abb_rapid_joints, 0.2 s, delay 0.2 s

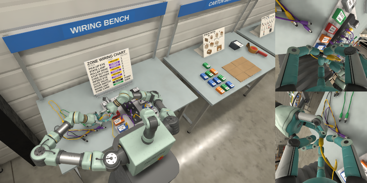R joints 64 23 -63 116 -118 69 -26, 414 115 177, -2 82 -57, 0 -57 -82, 33, tips 0 -25 147, 21 13 147, -21 12 146. L joints 96 60 -101 122 -83 57 7, 412 137 150, 0 -64 -77, 87 -38 32, 14, tips 0 16 131, 12 -6 131, -13 -7 131. Torso joints 375. Base. Camera -242 334 1332, 49 -40 -77, -54 -84 9
T_ROB_R: MoveAbsJ [64.2,22.8,-63.3,115.8,-117.9,69.4,-26.3], vmax, fine, tool0;
T_ROB_R: g_MoveTo 33.4;
T_ROB_R: Set_thumb [0.0,-24.8,146.6];
T_ROB_R: Set_index [21.2,12.5,146.9];
T_ROB_R: Set_middle [-21.4,12.3,146.5];
T_ROB_L: MoveAbsJ [96.2,59.6,-101.3,121.8,-82.7,57.4,6.7], vmax, fine, tool0;
T_ROB_L: g_MoveTo 13.5;
T_ROB_L: Set_thumb [0.0,15.7,130.9];
T_ROB_L: Set_index [11.8,-6.4,131.0];
T_ROB_L: Set_middle [-13.2,-7.4,130.8];
Set_torso [374.7];
Set_base [0.0,0.0,0.0];

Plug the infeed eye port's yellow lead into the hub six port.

T_ROB_R: MoveAbsJ [64.1,22.8,-63.4,115.7,-118.0,69.3,-26.4], vmax, fine, tool0;
T_ROB_R: g_MoveTo 23.3;
T_ROB_R: Set_thumb [0.0,-20.3,146.6];
T_ROB_R: Set_index [16.7,9.5,146.9];
T_ROB_R: Set_middle [-17.9,10.3,146.5];
T_ROB_L: g_MoveTo 0.0;
T_ROB_L: Set_thumb [0.0,8.7,126.0];
T_ROB_L: Set_index [10.1,-5.5,129.8];
T_ROB_L: Set_middle [-6.4,0.9,123.9];
Set_base [0.1,0.1,0.0];
